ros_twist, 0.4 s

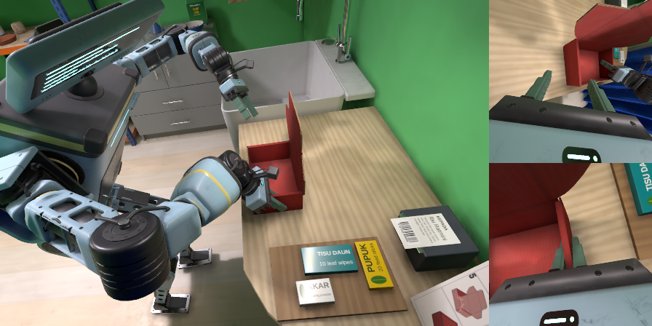R 591 -164 830, 60 1 -80, 0 -100 -1, 9. L 532 133 940, 43 -57 -70, -29 -82 49, 70. Base. Camera 560 -631 1460, -7 72 -69, 99 -3 -14

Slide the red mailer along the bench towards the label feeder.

right_twist: {linear: {x: 0.000, y: 0.000, z: 0.000}, angular: {x: 0.00, y: 0.00, z: 0.00}}
right_gripper: {position: 0.006}
left_twist: {linear: {x: 0.000, y: 0.000, z: 0.000}, angular: {x: 0.00, y: 0.00, z: 0.00}}
left_gripper: {position: 0.070}
cmd_vel: {linear: {x: 0.249, y: 0.004}, angular: {z: 0.000}}
